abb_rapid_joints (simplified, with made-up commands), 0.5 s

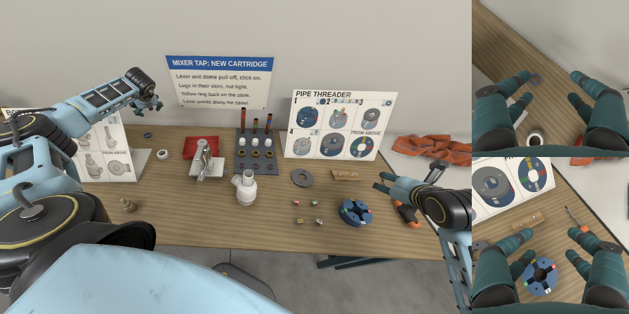R joints 13 39 -9 124 21 -85 124, 540 -299 1011, 70 -10 -70, -14 -99 0, 46, tips 19 -31 131, 19 31 131, -19 31 131, -19 -31 131. L joints 72 77 -73 76 -131 71 -22, 524 664 1029, 29 58 -76, 89 -45 -1, 53, tips 19 35 131, 19 -35 131, -19 -35 131, -19 35 131. Torso joints 739. Base. Head 25 50. Camera 123 34 1435, 58 27 -77, 42 -91 0
T_ROB_R: MoveAbsJ [12.7,39.3,-9.3,124.3,21.5,-84.6,123.9], v10, fine, tool0;
T_ROB_R: g_MoveTo 46.2;
T_ROB_R: Set_thumb [18.7,-31.0,130.6];
T_ROB_R: Set_index [18.6,31.4,131.1];
T_ROB_R: Set_middle [-18.6,31.0,130.9];
T_ROB_R: Set_ring [-18.6,-31.1,130.9];
T_ROB_L: MoveAbsJ [72.0,77.3,-73.1,76.0,-130.9,70.7,-21.7], v10, fine, tool0;
T_ROB_L: g_MoveTo 53.4;
T_ROB_L: Set_thumb [18.5,35.0,131.1];
T_ROB_L: Set_index [18.6,-34.7,130.9];
T_ROB_L: Set_middle [-18.6,-34.7,131.0];
T_ROB_L: Set_ring [-18.6,35.0,131.3];
Set_torso [739.3];
Set_base [0.0,0.0,0.0];
Set_head [25.0,50.0];

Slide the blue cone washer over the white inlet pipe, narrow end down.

T_ROB_R: MoveAbsJ [12.6,39.2,-9.3,124.3,21.4,-84.5,123.9], v10, fine, tool0;
T_ROB_R: g_MoveTo 46.1;
T_ROB_R: Set_thumb [18.7,-31.4,130.5];
T_ROB_R: Set_middle [-18.6,31.6,130.4];
T_ROB_R: Set_ring [-18.6,-31.6,130.4];
T_ROB_L: MoveAbsJ [66.0,70.2,-82.2,61.4,-137.4,63.8,-1.2], v300, fine, tool0;
T_ROB_L: g_MoveTo 53.7;
T_ROB_L: Set_thumb [18.5,35.2,131.1];
T_ROB_L: Set_index [18.6,-35.0,131.0];
T_ROB_L: Set_middle [-18.6,-35.1,131.0];
T_ROB_L: Set_ring [-18.6,35.3,131.3];
Set_base [-0.3,0.1,0.0];
